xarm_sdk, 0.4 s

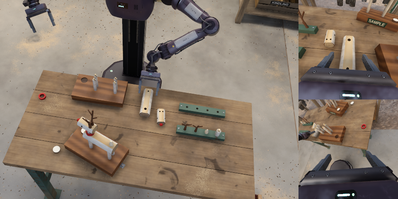R 318 -457 261, 52 44 -73, 32 -89 -31, 110. L 522 188 69, 81 1 -59, 1 -100 0, 89. Base. Camera 1550 259 1547, -55 -3 -83, -15 99 6
right.set_servo_cartesian([318.4, -456.7, 260.9, -156.7, -37.2, 5.1])
right.set_gripper_position(850)
left.set_servo_cartesian([522.0, 187.6, 68.8, -179.7, -53.8, 0.4])
left.set_gripper_position(690)
base.move(0.0, 0.0, 0.0)

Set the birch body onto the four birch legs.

right.set_servo_cartesian([318.1, -456.5, 261.1, -156.8, -37.2, 5.2])
left.set_servo_cartesian([529.4, 187.2, 53.7, -179.8, -53.8, 0.4])
base.move(0.1, 0.1, 0.0)
